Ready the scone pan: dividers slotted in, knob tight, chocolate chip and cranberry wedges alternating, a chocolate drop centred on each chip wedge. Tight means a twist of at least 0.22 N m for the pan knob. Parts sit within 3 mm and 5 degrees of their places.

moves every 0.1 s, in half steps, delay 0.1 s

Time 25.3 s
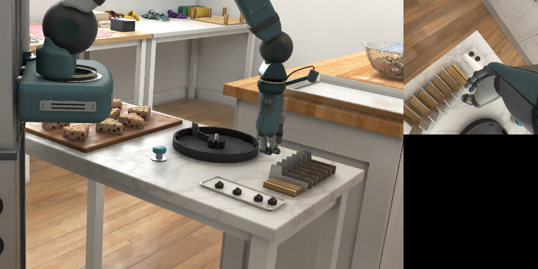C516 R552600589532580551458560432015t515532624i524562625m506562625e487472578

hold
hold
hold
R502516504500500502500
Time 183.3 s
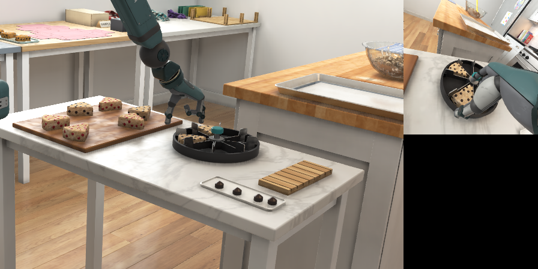C516 R494603644492597524594499534057t515498625i515597625m506543574e429485584

R375490508485460491500
R371492506485460491500
R367492504487458491500
R367492502487456489500
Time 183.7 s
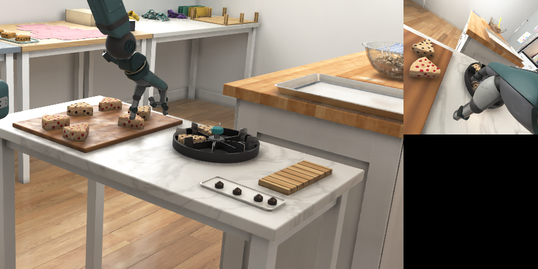C516 R465601645495599511578497562060t515496625i515598625m506543574e415474585

R368492498487454489500
R368494494487454489500
R378500493489456489500
R392508492491460491500
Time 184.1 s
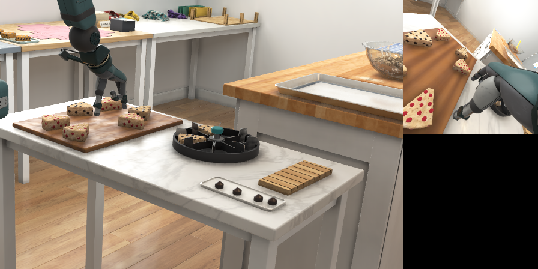C516 R443599644501600502558498581060t515496625i515598625m506543574e406469584

R416526494492468493500
R442538498494478496500
R468530500
R486512501
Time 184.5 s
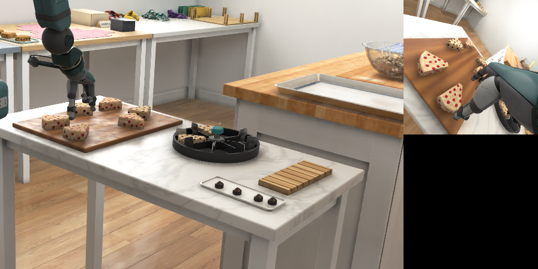C516 R426604642507600497538500593060t515496625i515598625m506543574e400469587

hold
R498500500500500500500
R500504502
R500522502
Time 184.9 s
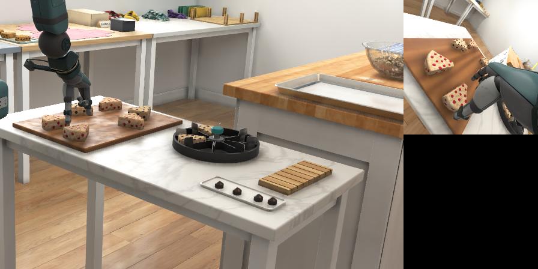C516 R425605642507600497536500593060t515496625i515598625m506543574e400470589

R500540500
R502548500500498500500
R502544500
R500528500
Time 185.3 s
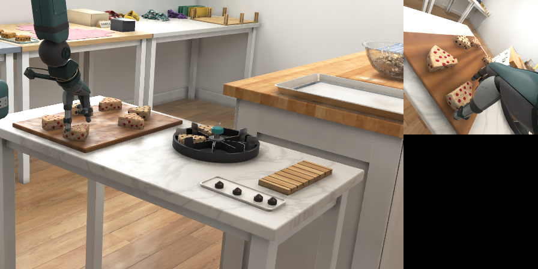C516 R425613642508600497536500593060t515496625i515598625m506543574e404476595

R500510500500500500500
hold
hold
R500500500
